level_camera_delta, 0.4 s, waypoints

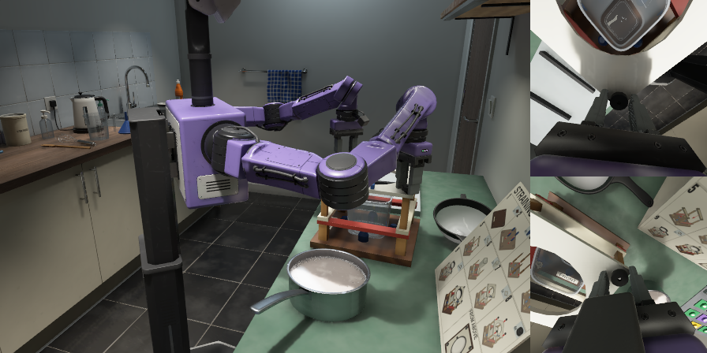R 360 361 953, 0 100 0, 32 -1 -95, 38. L 254 361 1240, 0 100 0, -98 0 -21, 38. Base. Camera 578, -1 32 95, 100 2 0

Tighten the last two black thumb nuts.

R500499500500422500500 L499498500500421500500 B500500500
